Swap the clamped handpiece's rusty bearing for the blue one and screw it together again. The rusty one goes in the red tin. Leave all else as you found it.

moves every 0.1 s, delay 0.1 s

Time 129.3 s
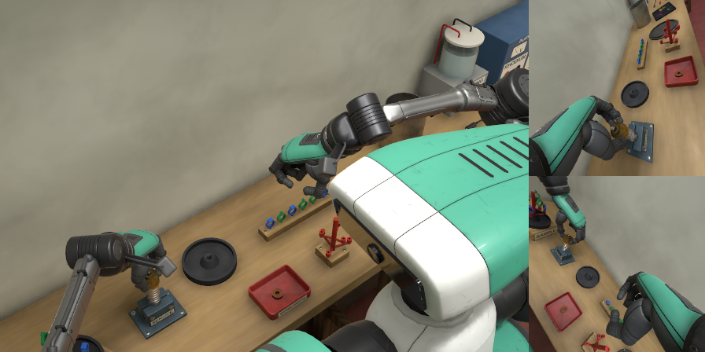C544 R510696437500600499413501550010t518529606i517565608m506544575r490540566l479539559e606667465 L443723411499600500467500406022t513471624i524434625m505434625r490458556l478459551e437667305

L502499499500542499500
L503499499500536499500m501514494
L503499498499529499500
L503499498499525499500t501468487m501512495
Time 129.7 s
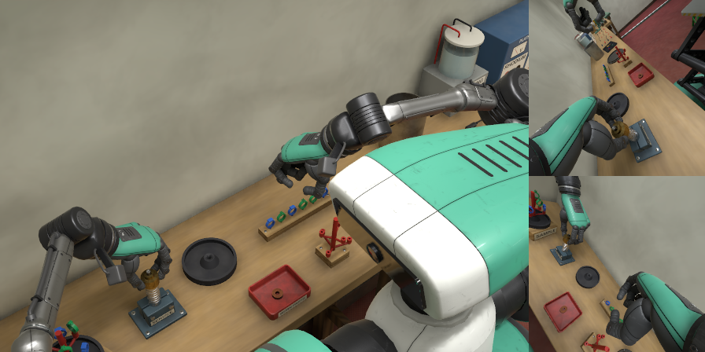C544 R510696437500600499413501550010t518529606i517565608m506544575r490540566l479539559e606667465 L442723412500600501422500438022t519472624i523433625m505436624r490457556l478459551e434665316

L503499497499522499500
L503499496499520500500t498468487
L503499496499518500500
L503499496499516499500
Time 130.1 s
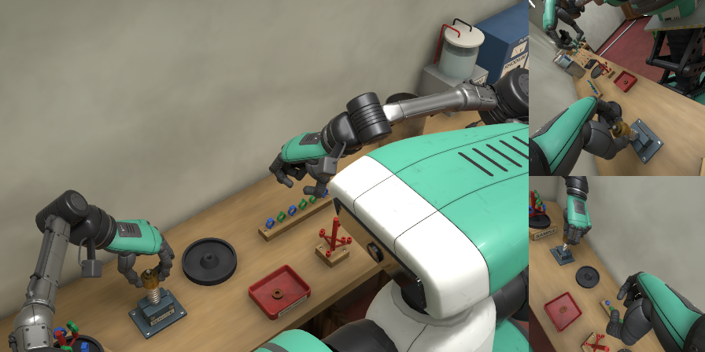C544 R510696438500600499413501550010t518529606i517565608m506544575r490540566l479539559e606667465 L443723413500600501407500464022t520471624i522433625m505436624r490457556l478459551e434665325

L502499496499515499500t496468487
L502499496499513500500
L502499496499508500500
Lt494469487
